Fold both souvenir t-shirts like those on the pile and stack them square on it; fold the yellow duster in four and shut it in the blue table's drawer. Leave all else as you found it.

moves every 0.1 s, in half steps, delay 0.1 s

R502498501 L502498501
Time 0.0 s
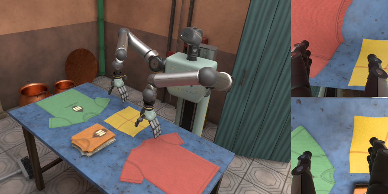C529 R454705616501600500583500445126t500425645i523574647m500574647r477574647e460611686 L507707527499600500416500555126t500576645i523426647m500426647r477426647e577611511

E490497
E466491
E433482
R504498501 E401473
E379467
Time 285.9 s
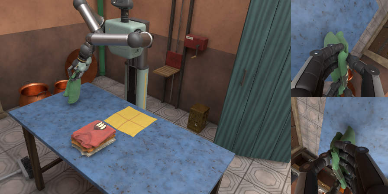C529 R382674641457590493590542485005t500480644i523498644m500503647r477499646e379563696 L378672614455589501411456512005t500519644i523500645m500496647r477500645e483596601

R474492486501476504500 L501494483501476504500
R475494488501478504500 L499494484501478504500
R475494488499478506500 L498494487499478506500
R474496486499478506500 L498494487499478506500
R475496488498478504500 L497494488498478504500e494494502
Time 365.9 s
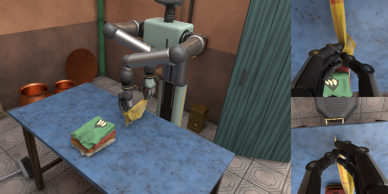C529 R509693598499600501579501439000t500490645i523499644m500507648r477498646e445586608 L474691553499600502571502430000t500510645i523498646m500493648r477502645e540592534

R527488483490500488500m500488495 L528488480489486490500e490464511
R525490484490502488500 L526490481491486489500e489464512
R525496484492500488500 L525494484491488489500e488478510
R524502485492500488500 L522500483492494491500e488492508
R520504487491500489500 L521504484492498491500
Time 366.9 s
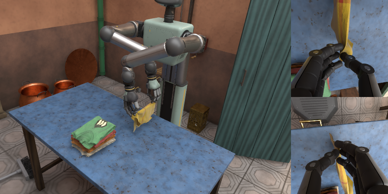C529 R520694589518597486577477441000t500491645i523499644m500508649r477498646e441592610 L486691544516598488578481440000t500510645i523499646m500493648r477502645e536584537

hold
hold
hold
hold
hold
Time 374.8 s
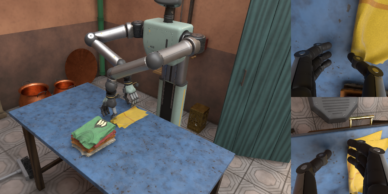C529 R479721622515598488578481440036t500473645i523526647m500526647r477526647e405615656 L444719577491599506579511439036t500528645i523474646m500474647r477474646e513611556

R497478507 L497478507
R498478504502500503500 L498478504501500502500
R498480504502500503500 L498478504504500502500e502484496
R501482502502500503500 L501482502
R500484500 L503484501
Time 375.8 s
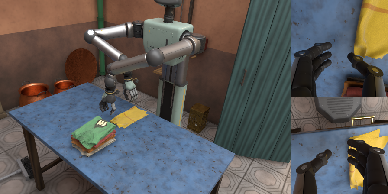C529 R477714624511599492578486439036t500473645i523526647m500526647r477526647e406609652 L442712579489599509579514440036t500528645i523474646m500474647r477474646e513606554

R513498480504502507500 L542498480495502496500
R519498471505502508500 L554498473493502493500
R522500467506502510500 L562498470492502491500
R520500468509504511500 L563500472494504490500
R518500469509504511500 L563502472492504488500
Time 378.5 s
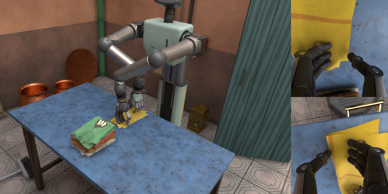C529 R486724608487598511574517435036t500473645i523526646m500526647r477526647e436611614 L471722564513598488574482435036t500528645i523474646m500474647r477474646e516606551

R495500508500492500500 L508498505500494500500
R495500508500492500500 L509498503500492500500
R494498509500492500500 L509498503500492500500
R494498509500492500500 L509498503500494500500
R497500507 L508498505500496500500
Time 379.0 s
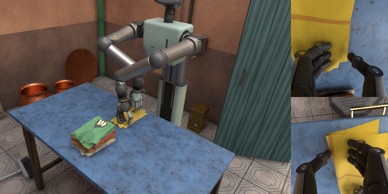C529 R484724610486598511578517440036t500473645i523526646m500526647r477526647e435610614 L473722564514598489578482440036t500528645i523474646m500474647r477474646e517607550

R499500503500498500500 L505498504500496500500
R501498502500498500500
hold
hold
R501496502 L501496502
L501494502
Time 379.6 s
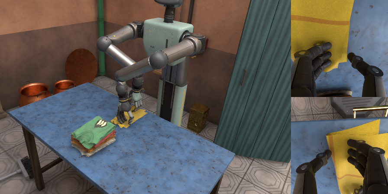C529 R483724611486599510580517442036t500473645i523526646m500526647r477526647e434610615 L474722565514598490580482442036t500528645i523474646m500474647r477474646e518607550

R501496502
L503496501
R499498503500498500500 L506498501500498500500
R499498506500494500500 L507498503500496500500
R497498507500492500500 L508498505500494500500
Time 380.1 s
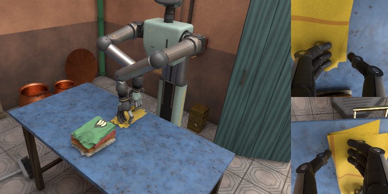C529 R483723611486599510580517443036t500473645i523526646m500526647r477526647e434609615 L474722565514598490580482442036t500528645i523474646m500474647r477474646e518607549

R495500508500492500500 L508498505500492500500
R495500508500492500500 L509500503500492500500
R495498508500494500500 L509500503500494500500
R497498507500496500500 L508498505500496500500
R499500506500496500500 L505498504500496500500
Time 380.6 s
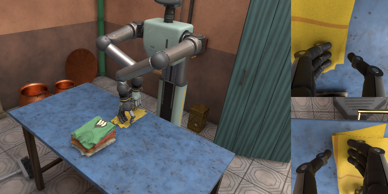C529 R482723612486599509584517449036t500473645i523526646m500526647r477526647e433609616 L476722566515598491583482448036t500528645i523474646m500474647r477474646e519607548

hold
hold
R501498502
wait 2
R502496499498500501500 L503496501501500502500
R502492499498502501500 L503492501502500503500
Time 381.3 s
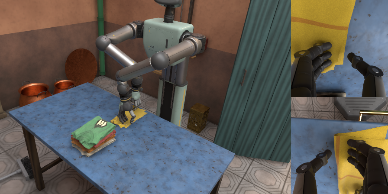C529 R481723613486599509585517450036t500473645i523526646m500526647r477526647e432609616 L477722566515598491584482449036t500528645i523474646m500474647r477474646e520608548

R506492498 L503490501500500504500
R508492497498502501500 L501490502502502506500
R509490496497504502500 L501490502504502507500
R513490494497504502500 L502490499505500508500
R520490490497502502500 L499490498508500512500
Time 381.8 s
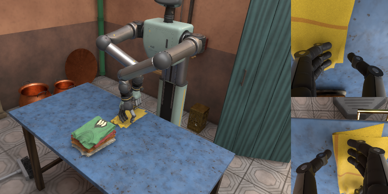C529 R482721612485599508584517448036t500473645i523526646m500526647r477526647e433608615 L477720566511599493584487448036t500528645i523474646m500474647r477474646e523606545

R526490485497502502500 L498490497510500515500
R530492483494504502500 L494492494511500517500
R531494482494504502500 L491494494511500517500
R531498482494504502500e532500479 L491498494512500519500e540500477
R531500485494506502500 L491500494510500520500
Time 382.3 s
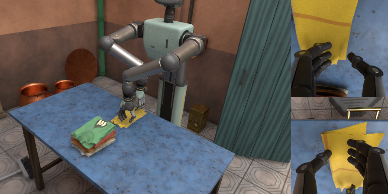C529 R489719608483599504582516445036t500473645i523526646m500526647r477526647e439608611 L475718565497600502585503448036t500528645i523474646m500474647r477474646e533605538

R526502485495506503500 L491502494509500518500
R526504485495504503500 L490506492511500517500
R525506487494504502500 L491508489511500517500
R521506489494506502500 L492508491510500515500
R518506491 L491506494508500512500
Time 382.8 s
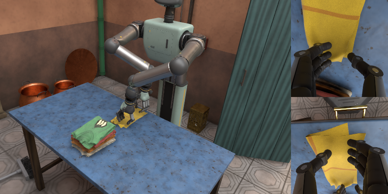C529 R497720603482598500579514440036t500473645i523526646m500526647r477526647e448610606 L472719562480597512583523449036t500528645i523474646m500474647r477474646e544608532

R515506493497502502500 L494504494505500508500
R508504497 L496504498503500505500
hold
L499498503
R499498503
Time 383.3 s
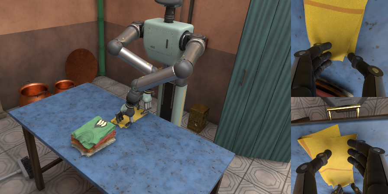C529 R500722601480598498577514438036t500473645i523526646m500526647r477526647e452612605 L470721561474595516581531450036t500528645i523474646m500474647r477474646e549610531

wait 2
L499498503
R498500504
hold
R499498503
hold
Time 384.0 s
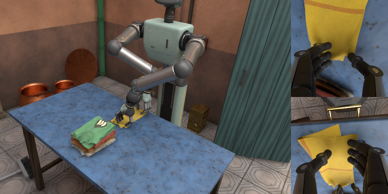C529 R499722601480598498577514438036t500473645i523526646m500526647r477526647e452612605 L470720561474595516581531450036t500528645i523474646m500474647r477474646e549610531

hold
R507502503 L498502504
R514506503 L496506505
R511508502 L498506504
R506508501 L499506503
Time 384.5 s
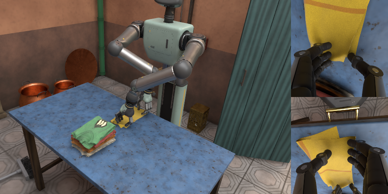C529 R501722601480598498577514438036t500473645i523526646m500526647r477526647e453612604 L469721561474595516581531450036t500528645i523474646m500474647r477474646e548611531

hold
hold
hold
R500500504
R502502506
R501502509500498500500i500501501 Lt500502501
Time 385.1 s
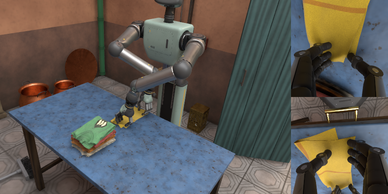C529 R502723601480598498577514438036t500473645i523525646m500526647r477526647e454613604 L469722561474595516581530450035t500527645i523474646m500474647r477474646e548611531

R500500512500496500500
R499500513500494500500i500502501
R499500513500494500500i500502501
R499502513500496500500
R500502514500496500500i500502501
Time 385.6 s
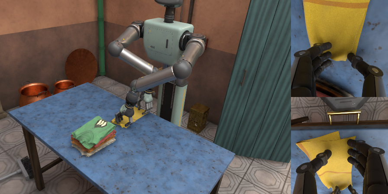C529 R502723603481598497580513441036t500473645i523526646m500526647r477526647e453613605 L469722561474595516581530450035t500527645i523474646m500474647r477474646e547611531

R498502515501494502500 Lt500502501
R498502515501494502500
R497502514500494500500
R495502515 Lt500503501
R496502512499496503500
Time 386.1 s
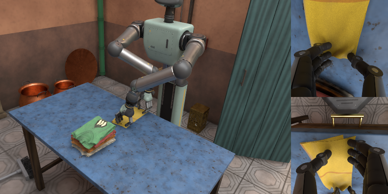C529 R502723606482598496582513445036t500473645i523526647m500526647r477526647e453614605 L469722561474595516581530450035t500527645i523474646m500474647r477474646e547611531

R497502509
R498502508
hold
hold
R498502504500498500500 Lt500503500
R496502505
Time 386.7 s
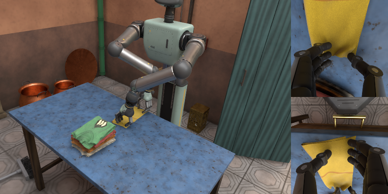C529 R501723608481598495583513446036t500473645i523527647m500526647r477526647e453614605 L469722561474595516581530450036t500527645i523474646m500474647r477474646e547611531

R494500506501496502500
R492500505
R492502505500496500500i500499500
R493502504
R493502504499498503500
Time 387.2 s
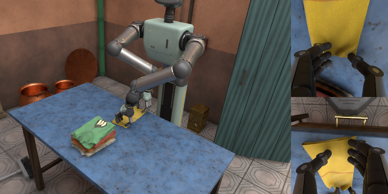C529 R500723608482598495585513448036t500473645i523527647m500526647r477526647e451613605 L469722561474595516581531450036t500528645i523474646m500474647r477474646e547611531

R495500503499498503500
R498496504 L503498501
R499492503 L503492501
R501486502 L503484501t500502501
R501482502e501482497 L503478501t500500501
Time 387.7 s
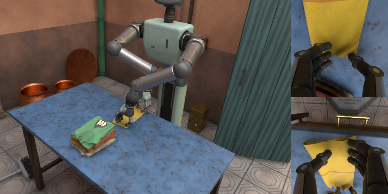C529 R499723609481598495585514449036t500473645i523526647m500526647r477526647e451613605 L470721561474595516581530450037t500529645i523474646m500474647r477474646e548611531

R501478502 L503474501t500498500
R499474503 L504472500
R499474503e494476499 L504474500
R498476501e502468496 L503476498
R501486502
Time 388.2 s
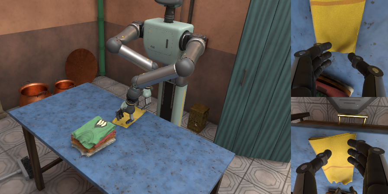C529 R499717609481598495585514449036t500473645i523526647m500526647r477526647e451607605 L471715560474595516581531450037t500528645i523474646m500474647r477474646e550607530

hold
hold
L499498503
R499498503 L501496502
R498492504 L504488500499504498500
R496484505501502497500 L509480496499506498500
